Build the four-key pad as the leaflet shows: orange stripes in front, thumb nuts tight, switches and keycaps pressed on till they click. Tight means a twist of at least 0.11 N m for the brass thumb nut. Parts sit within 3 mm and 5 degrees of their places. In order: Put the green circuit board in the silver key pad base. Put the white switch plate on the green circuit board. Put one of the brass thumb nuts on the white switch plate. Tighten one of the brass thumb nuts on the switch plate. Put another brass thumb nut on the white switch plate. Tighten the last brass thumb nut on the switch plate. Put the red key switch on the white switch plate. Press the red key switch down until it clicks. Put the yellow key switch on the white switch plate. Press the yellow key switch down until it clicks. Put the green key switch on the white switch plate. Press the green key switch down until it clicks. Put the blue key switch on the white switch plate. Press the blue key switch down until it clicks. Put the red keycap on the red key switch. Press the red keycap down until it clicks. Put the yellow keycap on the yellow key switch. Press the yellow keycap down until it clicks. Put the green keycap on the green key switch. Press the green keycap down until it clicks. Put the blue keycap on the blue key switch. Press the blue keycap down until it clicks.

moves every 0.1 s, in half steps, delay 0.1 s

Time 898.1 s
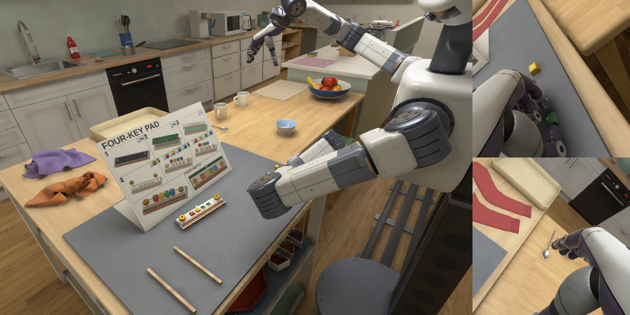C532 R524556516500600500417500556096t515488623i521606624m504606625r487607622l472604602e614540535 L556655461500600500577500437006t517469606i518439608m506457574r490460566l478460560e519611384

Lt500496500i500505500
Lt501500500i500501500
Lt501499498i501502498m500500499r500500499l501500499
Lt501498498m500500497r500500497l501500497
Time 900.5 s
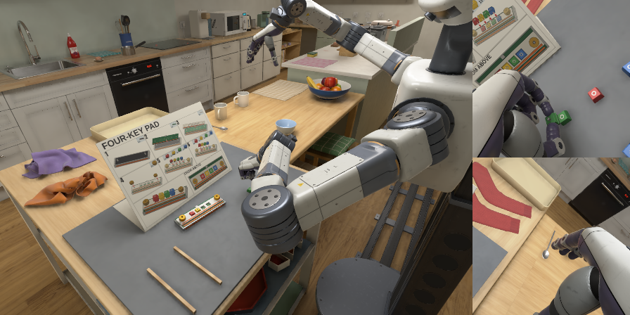C532 R524556516500600500417500556096t515488623i521606624m504606625r487607622l472604602e614540535 L509643437500600499572500431003t518466606i519442608m506455566r490459559l478459553e514587338

L401500448502504500500
L399500448500504500500
L399498448500504500500
L403500450500504500500
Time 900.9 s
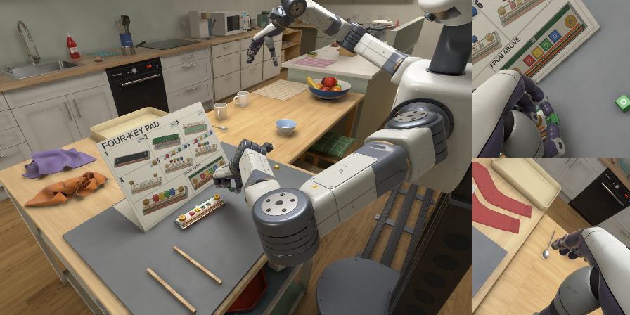C532 R524556516500600500417500556096t515488623i521606624m504606625r487607622l472604602e614540535 L488643426500600500570500429003t518466606i519442608m506455566r490459559l478459553e517580327

L413504454500504500500
L430510464500504502500
L453516474
L474516485
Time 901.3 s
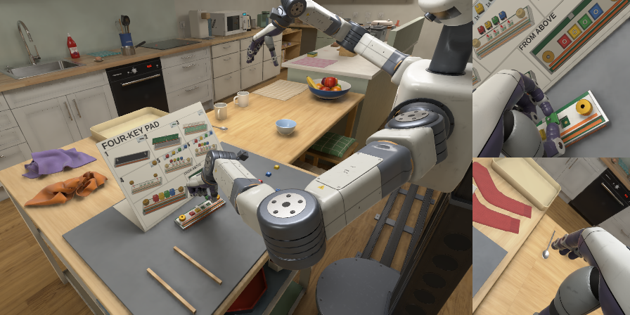C532 R524556516500600500417500556096t515488623i521606624m504606625r487607622l472604602e614540535 L470643417500600500568500427003t518466606i519442608m506455566r490459559l478459553e519578325

L491510495500500500500
hold
hold
hold
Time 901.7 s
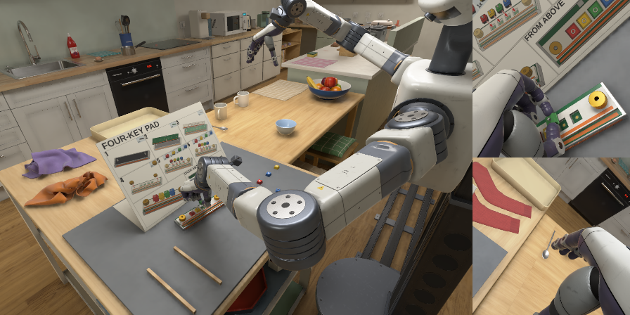C532 R524556516500600500417500556096t515488623i521606624m504606625r487607622l472604602e614540535 L467645416500600500568500426003t518466606i519442608m506455566r490459559l478459553e519579325

hold
L502510500
L504520500
L504520500
L500516500
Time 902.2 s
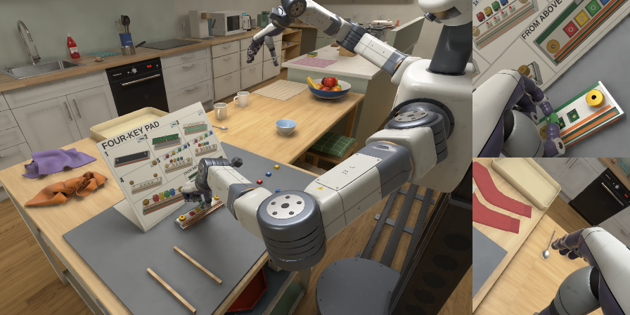C532 R524556516500600500417500556096t515488623i521606624m504606625r487607622l472604602e614540535 L467647416500600500568500426003t518466606i519442608m506455566r490459559l478459553e519579325

L500512500
L500510500
L500506500
hold
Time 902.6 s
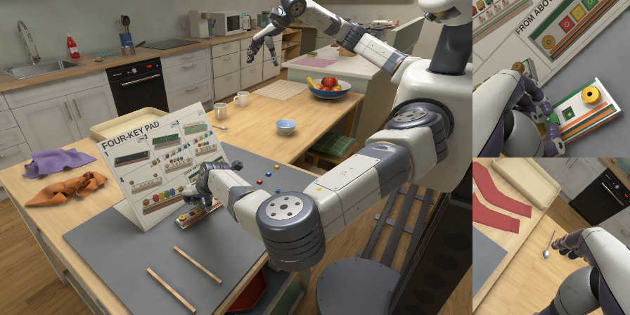C532 R524556516500600500417500556096t515488623i521606624m504606625r487607622l472604602e614540535 L467650416500600500568500426003t518466606i519442608m506455566r490459559l478459553e519580326

hold
hold
hold
Lt500499500i500502499
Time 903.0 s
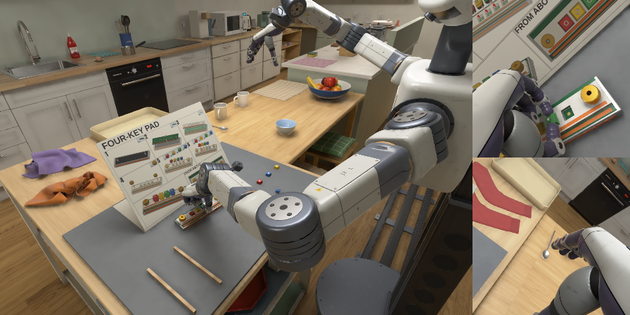C532 R524556516500600500417500556096t515488623i521606624m504606625r487607622l472604602e614540535 L467650416500600500568500426003t518466606i519442608m506455566r490459559l478459553e519581326

Lt500501500i500501500
Lt500502500i500498500
Lt500504501i500496500
hold
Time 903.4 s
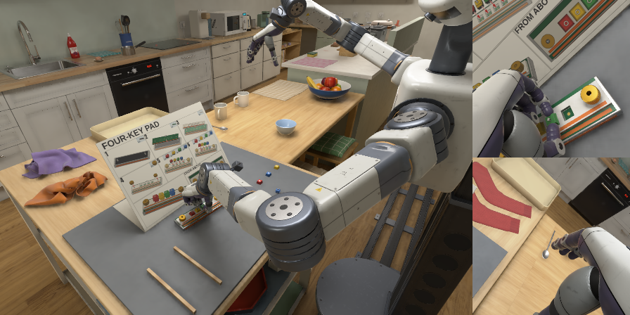C532 R524556516500600500417500556096t515488623i521606624m504606625r487607622l472604602e614540535 L467650416500600500568500426004t518468606i519442608m506455566r490459559l478459553e519581326

Lt500501500
Lt500499499
L500498500
L502490498
L505476495i500499500m500500502r500500501l500500501
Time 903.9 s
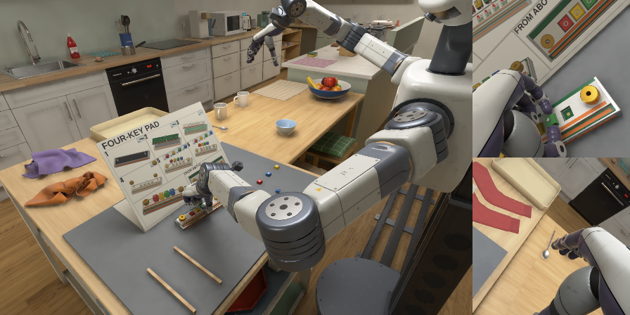C532 R524556516500600500417500556096t515488623i521606624m504606625r487607622l472604602e614540535 L468650416500600500568500426008t518469606i518438608m506455566r490459559l478459553e519581326

L510476487m500501505r500501503l501502503
L514488482i499499500m500501505r500502503
L514502482m500501505r500502503l501501503
L507510489m500500503r500500502l500500502
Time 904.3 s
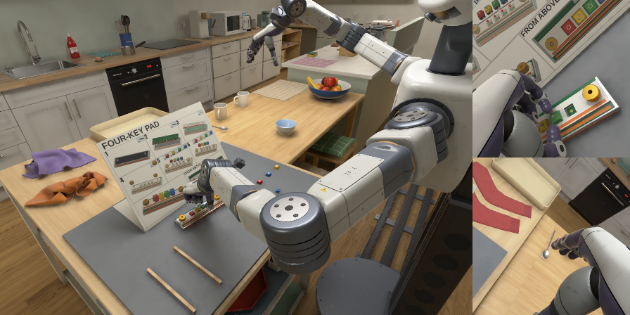C532 R524556516500600500417500556096t515488623i521606624m504606625r487607622l472604602e614540535 L469647413500600500568500426007t518469606i518437608m506456570r490460561l479461556e520579323

L503516494r500500502l500500502
L500518496m500500501r500500502l500500502e498498504
L502524496m500500501r500500502
L503530494l500500501
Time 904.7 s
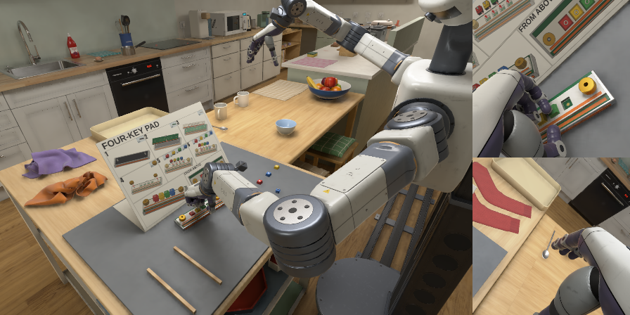C532 R524556516500600500417500556096t515488623i521606624m504606625r487607622l472604602e614540535 L470648412499600501568501426007t518469606i518437606m506457573r490461564l479461558e521578322

L503532494r500499501l500500501
Li500499503
Li499499505
Li499498506
